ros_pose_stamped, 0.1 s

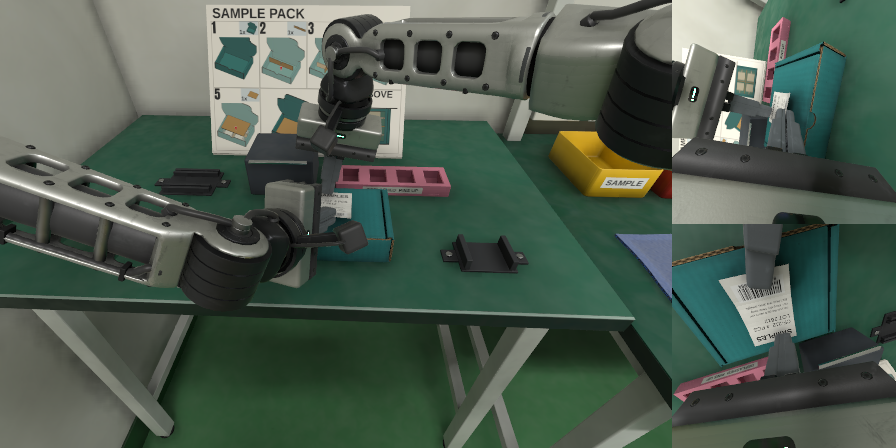R 571 13 66, 13 17 -98, 3 98 17, 0. L 487 14 69, 83 -37 -42, -42 8 -90, 0. Base. Head 0 40. Camera 125 0 359, 77 0 -64, 0 -100 0
right_pose: {position: {x: 0.5713, y: 0.0135, z: 0.0660}, orientation: {x: 0.023, y: 0.994, z: 0.086, w: 0.062}}
right_gripper: {position: 0.0000}
left_pose: {position: {x: 0.4867, y: 0.0143, z: 0.0692}, orientation: {x: -0.494, y: 0.683, z: -0.465, w: 0.269}}
left_gripper: {position: 0.0002}
base: {forward: 0.0000, left: 0.0000, turn_left: 0.000}
head: {pan: 0.001, tilt: 0.699}

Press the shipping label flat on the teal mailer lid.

right_pose: {position: {x: 0.5712, y: 0.0135, z: 0.0600}, orientation: {x: 0.023, y: 0.994, z: 0.086, w: 0.062}}
left_pose: {position: {x: 0.4864, y: 0.0142, z: 0.0690}, orientation: {x: -0.494, y: 0.683, z: -0.465, w: 0.269}}
left_gripper: {position: 0.0011}
